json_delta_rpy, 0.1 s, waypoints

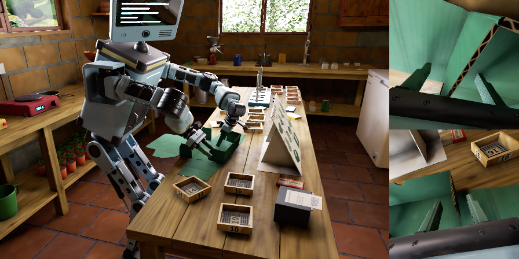R 481 -128 816, 80 -13 -59, -17 -99 -2, 50. L 491 103 779, -39 7 -92, -14 -99 -2, 90. Base. Camera 713 -1303 1406, -24 90 -37, 97 25 -2

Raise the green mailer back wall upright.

{"right": {"position": {"x": -50.6, "y": 7.2, "z": 23.0}, "rotation": {"roll": 1.6, "pitch": 11.0, "yaw": 0.2}}, "left": {"position": {"x": -0.5, "y": 0.8, "z": -5.1}, "rotation": {"roll": 0.0, "pitch": 1.0, "yaw": -0.2}}, "base": {"forward": 0.7, "left": 0.6, "turn_left": 0.0}}
